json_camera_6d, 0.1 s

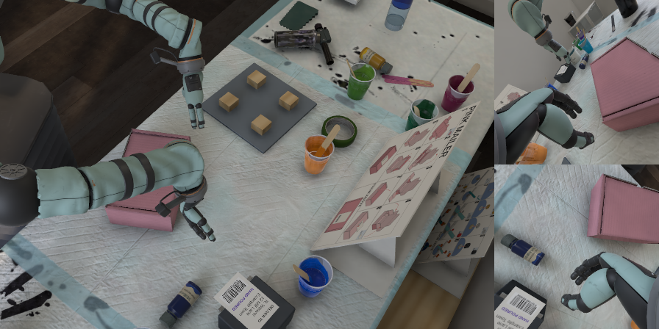R -83 147 1048, 50 83 25, -42 -3 91, 27, tips 12 19 104, 18 59 105, 4 59 106. L -130 -115 1233, -2 62 78, -29 -75 59, 37, tips 12 -14 105, 18 -63 105, 3 -64 105. Base. Camera 1089, 5 -57 -82
{"right": {"position": [-0.083, 0.147, 1.048], "rotation": [-0.763, 0.556, -0.330, -0.416, -0.031, 0.909], "gripper": 0.027, "thumb": [0.012, 0.019, 0.104], "index": [0.018, 0.059, 0.105], "middle": [0.004, 0.059, 0.106]}, "left": {"position": [-0.130, -0.115, 1.233], "rotation": [-0.957, 0.212, -0.198, -0.289, -0.751, 0.593], "gripper": 0.037, "thumb": [0.012, -0.014, 0.105], "index": [0.018, -0.063, 0.105], "middle": [0.003, -0.064, 0.105]}, "base": [0.000, 0.000, 0.000]}

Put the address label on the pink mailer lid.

{"right": {"position": [-0.072, 0.172, 1.037], "rotation": [-0.727, 0.577, -0.372, -0.375, 0.121, 0.919], "gripper": 0.027, "thumb": [0.012, 0.019, 0.104], "index": [0.018, 0.060, 0.105], "middle": [0.004, 0.059, 0.106]}, "left": {"position": [-0.130, -0.116, 1.237], "rotation": [-0.960, 0.200, -0.197, -0.279, -0.760, 0.587], "gripper": 0.037, "thumb": [0.012, -0.015, 0.105], "index": [0.018, -0.063, 0.105], "middle": [0.003, -0.064, 0.105]}, "base": [0.000, 0.000, 0.000]}
